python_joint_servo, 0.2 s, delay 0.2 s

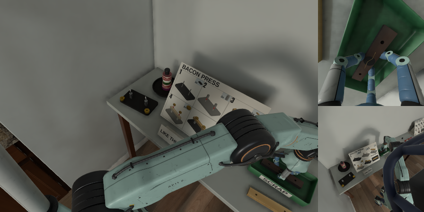R joints 48 62 54 6 60 -35, 426 -506 31, 0 -1 -100, 96 -28 0, 40, tips 0 -24 148, 25 16 148, -25 16 147. Torso joints 283. Base. Camera -71 -189 811, 59 29 -76, 43 -90 -1
arm.servo_j([0.843, 1.074, 0.940, 0.105, 1.042, -0.605])
arm.gripper.move(0.040)
arm.move_thumb(0.000, -0.024, 0.148)
arm.move_index(0.025, 0.016, 0.148)
arm.move_middle(-0.025, 0.016, 0.147)
torso.move(0.283)
base.move(0.000, 0.000, 0.000)

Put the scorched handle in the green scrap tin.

arm.servo_j([0.842, 1.092, 0.936, 0.106, 1.025, -0.605])
arm.gripper.move(0.026)
arm.move_middle(-0.024, 0.016, 0.147)
